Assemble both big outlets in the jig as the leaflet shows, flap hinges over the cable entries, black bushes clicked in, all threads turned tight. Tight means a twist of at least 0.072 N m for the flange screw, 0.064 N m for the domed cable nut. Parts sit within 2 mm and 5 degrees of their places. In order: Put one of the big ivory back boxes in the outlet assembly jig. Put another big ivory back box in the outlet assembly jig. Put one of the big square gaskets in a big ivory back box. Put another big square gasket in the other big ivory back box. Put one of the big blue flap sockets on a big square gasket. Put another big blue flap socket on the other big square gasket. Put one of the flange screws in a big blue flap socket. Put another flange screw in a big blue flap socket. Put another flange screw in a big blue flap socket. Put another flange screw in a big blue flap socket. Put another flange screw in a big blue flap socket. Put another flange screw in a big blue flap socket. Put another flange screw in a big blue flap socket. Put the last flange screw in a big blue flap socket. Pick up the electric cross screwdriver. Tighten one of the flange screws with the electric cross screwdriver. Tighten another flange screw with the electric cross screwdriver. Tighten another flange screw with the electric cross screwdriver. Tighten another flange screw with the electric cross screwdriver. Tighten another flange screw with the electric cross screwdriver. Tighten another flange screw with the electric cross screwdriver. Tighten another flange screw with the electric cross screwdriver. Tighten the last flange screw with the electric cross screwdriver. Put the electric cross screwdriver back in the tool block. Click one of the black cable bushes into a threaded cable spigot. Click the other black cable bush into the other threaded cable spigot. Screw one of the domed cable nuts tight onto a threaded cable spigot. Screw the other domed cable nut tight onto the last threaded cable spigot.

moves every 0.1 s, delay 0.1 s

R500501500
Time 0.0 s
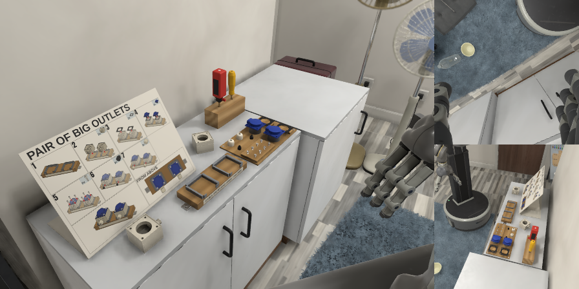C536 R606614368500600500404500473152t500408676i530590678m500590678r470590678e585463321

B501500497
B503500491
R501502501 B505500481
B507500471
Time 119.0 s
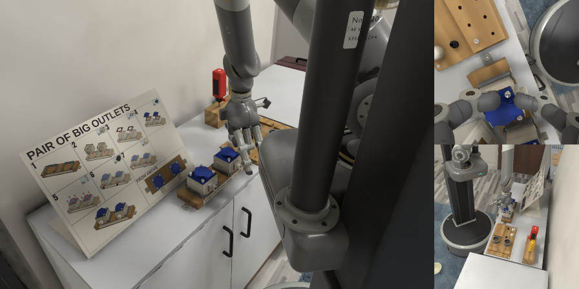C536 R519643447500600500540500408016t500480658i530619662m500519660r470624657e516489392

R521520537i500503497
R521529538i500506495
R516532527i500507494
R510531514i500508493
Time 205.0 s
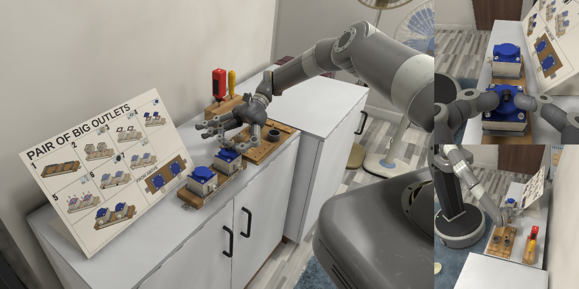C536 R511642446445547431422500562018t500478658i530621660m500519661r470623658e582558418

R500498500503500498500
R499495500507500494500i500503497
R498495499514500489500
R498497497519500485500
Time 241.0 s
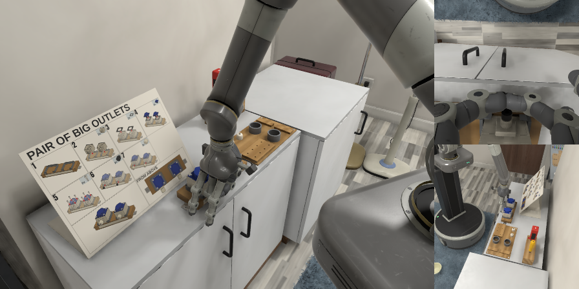C536 R505658409501600499438500422000t500489656i530594676m500505659r470595676e541501387

hold
R497500500
R495500501
R494500503t500517488m500473479
R495501504t500514491i500494503m500477483r500492503
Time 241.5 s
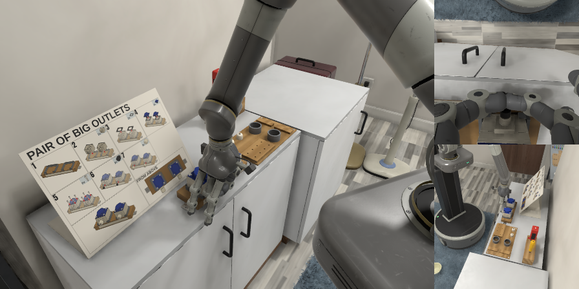C536 R504657409501600499438500422000t500489656i530594676m500505659r470595676e541501387

R494501505t500510493i500492503m500483487r500491503
R492501506t500516489i500495502m500474480r500495502
R491500508t500517488i500501500m500473479r500502500
R489500509i500504499r500505499
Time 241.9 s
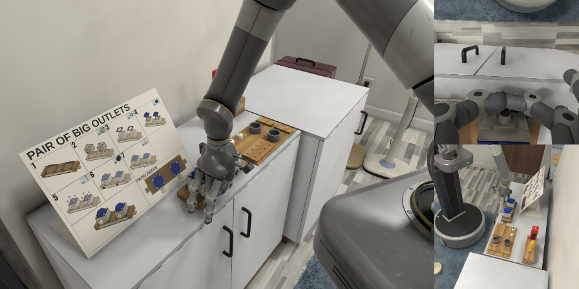C536 R503657409501600499437500422000t500489656i530588678m500505658r470587679e541502388

R487500510i500504499r500504499
R485501511i500503499r500503499
R484501513t500517489r500502499
R482500514t500518489m500472479
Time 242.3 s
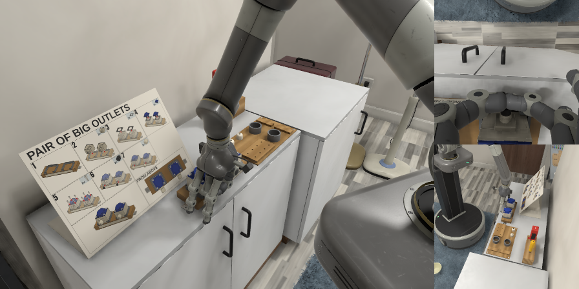C536 R503657410502600499437500423000t500489656i530593677m500505658r470593677e541503388

Ri500501499
hold
hold
R490501508i500501500
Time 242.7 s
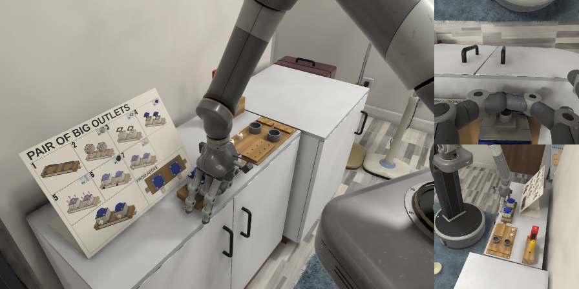C536 R503657410501600499436500423000t500489656i530594676m500505658r470594677e541503388

R497501502
R504502496
R509502492
R508501492
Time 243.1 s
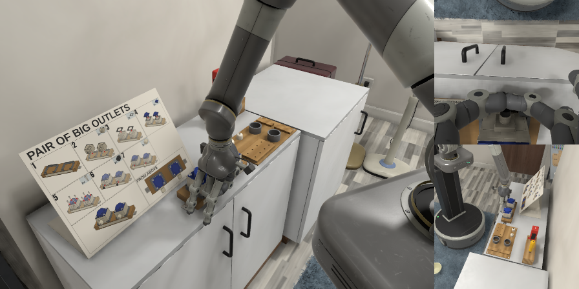C536 R504657409500600500437500422000t500490656i530595676m500506658r470594677e541501387

R504501497
R502501500
hold
hold
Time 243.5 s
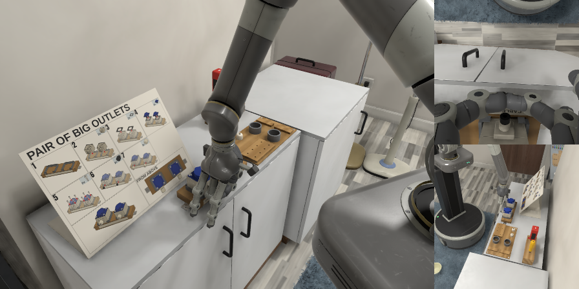C536 R506657407501600499438500422000t500490656i530595676m500506658r470594677e542500387

hold
Rt500509495i500502499m500481488r500502499
R499501499t500495512i500510495m500496507r500510495
Rt500459525i500517491m500539525r500519490
Rt500429520i500517490m500566522r500521487
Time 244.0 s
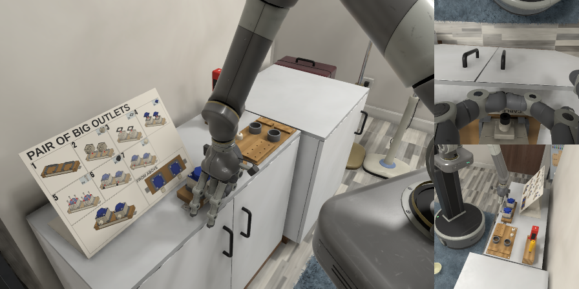C536 R506657407501600499438500422000t500488659i530597675m500506662r470597675e542500387

Rt500427508i500516489m500572510r500517488
Rt500452496i500514489m500551496r500513490
Ri500511491m500528493r500509493
Rt500490496m500512496
